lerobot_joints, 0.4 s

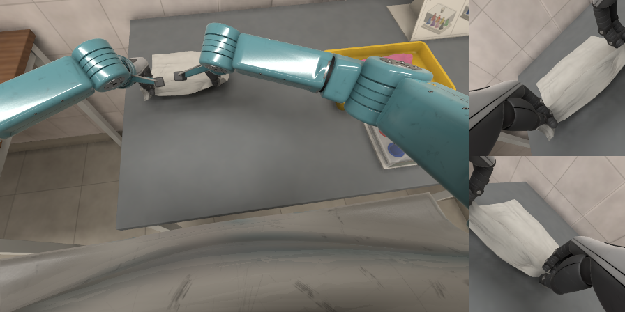R joints 65 12 -76 82 25 -78 69, 559 -22 58, -2 0 -100, 100 -1 -2, 0, tips 15 52 121, 20 67 124, 4 66 124. L joints 64 36 -77 95 31 -67 64, 558 157 55, 0 0 -100, -100 1 0, 0, tips 11 -62 119, 20 -46 121, 4 -73 124. Torso joints 334. Base. Head -9 66. Camera 118 -9 546, 40 -6 -91, -15 -99 0
{"right_j1.pos": 64.7, "right_j2.pos": 12.4, "right_j3.pos": -75.9, "right_j4.pos": 81.9, "right_j5.pos": 25.3, "right_j6.pos": -77.5, "right_j7.pos": 69.2, "right_grip.pos": 0, "right_thumb_x.pos": 15.5, "right_thumb_y.pos": 51.6, "right_thumb_z.pos": 121.4, "right_index_x.pos": 20.4, "right_index_y.pos": 66.9, "right_index_z.pos": 124.0, "right_middle_x.pos": 3.6, "right_middle_y.pos": 66.3, "right_middle_z.pos": 123.9, "left_j1.pos": 64.1, "left_j2.pos": 35.7, "left_j3.pos": -76.6, "left_j4.pos": 95.3, "left_j5.pos": 31.1, "left_j6.pos": -67.4, "left_j7.pos": 64.4, "left_grip.pos": 0, "left_thumb_x.pos": 10.7, "left_thumb_y.pos": -61.7, "left_thumb_z.pos": 118.5, "left_index_x.pos": 20.4, "left_index_y.pos": -45.7, "left_index_z.pos": 121.3, "left_middle_x.pos": 3.5, "left_middle_y.pos": -72.7, "left_middle_z.pos": 124.4, "t1.pos": 333.6, "forward.pos": 0.0, "left.pos": 0.0, "turn_left.pos": 0.0, "pan.pos": -8.6, "tilt.pos": 65.8}

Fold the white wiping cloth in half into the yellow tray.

{"right_j1.pos": 65.8, "right_j2.pos": 12.6, "right_j3.pos": -75.0, "right_j4.pos": 82.9, "right_j5.pos": 26.4, "right_j6.pos": -79.1, "right_j7.pos": 68.5, "right_grip.pos": 0, "right_thumb_x.pos": 19.0, "right_thumb_y.pos": 73.7, "right_thumb_z.pos": 108.2, "right_index_x.pos": 20.1, "right_index_y.pos": 50.9, "right_index_z.pos": 118.9, "right_middle_x.pos": 4.0, "right_middle_y.pos": 58.5, "right_middle_z.pos": 121.2, "left_j1.pos": 65.4, "left_j2.pos": 36.0, "left_j3.pos": -75.7, "left_j4.pos": 96.4, "left_j5.pos": 32.6, "left_j6.pos": -69.1, "left_j7.pos": 63.7, "left_grip.pos": 0, "left_thumb_x.pos": 18.1, "left_thumb_y.pos": -74.6, "left_thumb_z.pos": 111.6, "left_index_x.pos": 19.8, "left_index_y.pos": -39.0, "left_index_z.pos": 117.9, "left_middle_x.pos": 4.4, "left_middle_y.pos": -66.3, "left_middle_z.pos": 122.8, "t1.pos": 333.7, "forward.pos": 0.1, "left.pos": 0.0, "turn_left.pos": 0.0, "pan.pos": -8.6, "tilt.pos": 65.8}
